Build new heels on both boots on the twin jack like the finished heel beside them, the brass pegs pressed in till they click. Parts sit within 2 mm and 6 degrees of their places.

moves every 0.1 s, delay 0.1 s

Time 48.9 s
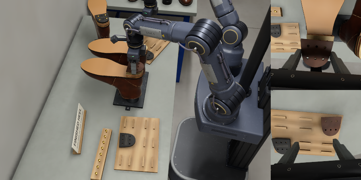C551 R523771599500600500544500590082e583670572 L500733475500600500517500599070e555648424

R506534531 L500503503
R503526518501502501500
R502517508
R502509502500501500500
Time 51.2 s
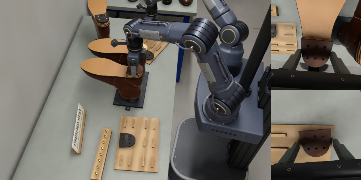C551 R525793608500600500548500588082e577683579 L500739476500600500516500599070e553649426

hold
hold
R501499499500500500481 L501501499500500499512
hold
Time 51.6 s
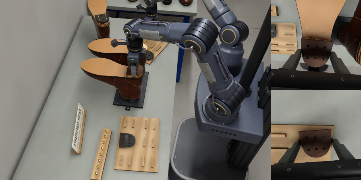C551 R525793608500600500548500588082e577683579 L500739476500600500516500599070e553649426

hold
hold
hold
hold
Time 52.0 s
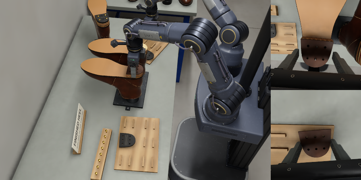C551 R525793608500600500548500588070e577683579 L500739476501600500516500599082e553649426

R501498499 L501498499
R501493499501500500490 L501493499
R500487498 L501488497
R499478492500499500500 L499483487
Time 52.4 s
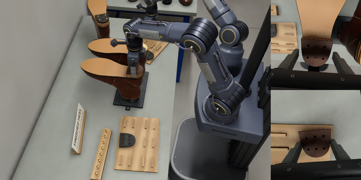C551 R525790608500600501548500588070e578681578 L500737475501600500516500599082e554649425

R498470484500498500500 L498481474501499500500
R496460471500497500500 L495485455501498501500
R494453459500496500500 L493494440500498500500
R493452454500495500500 L493512438500498500500
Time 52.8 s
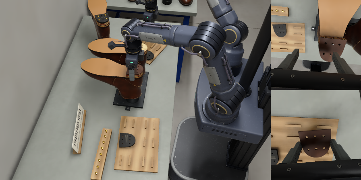C551 R522774596499600501544500590070e582670571 L498731458500600501514499599082e559647415

R493454453500494499500 L493528441500497500500
R492455451499494499500 L493540446499497500500
R492457450499494500500 L494546452499497500500
R493460448500494500500 L495551457500497500500
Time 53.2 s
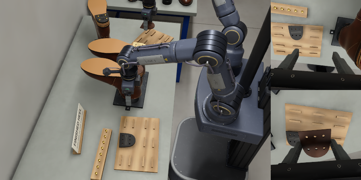C551 R518755576500600500536500593070e586659561 L494747434501600500509500600082e556649409

R492460446500494500500 L496554459500497501500
R492464446500494500500 L496555463500498501500
R492468445499493500500 L497555468500498500500
R491472442499493500500 L498547476
